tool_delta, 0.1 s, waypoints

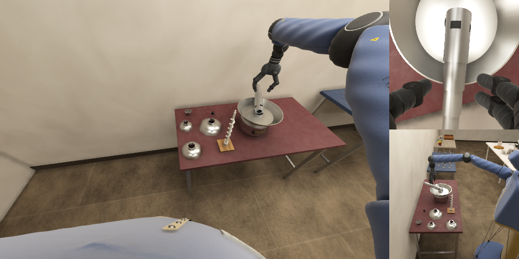R 477 492 825, 0 100 0, -98 0 20, 67, tips 0 -46 176, 15 44 178, -15 44 178. Base. Camera 769, 0 75 67, 100 0 0

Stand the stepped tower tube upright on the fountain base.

R500500507501499500499t500500500i500500500m500501500 B500501500
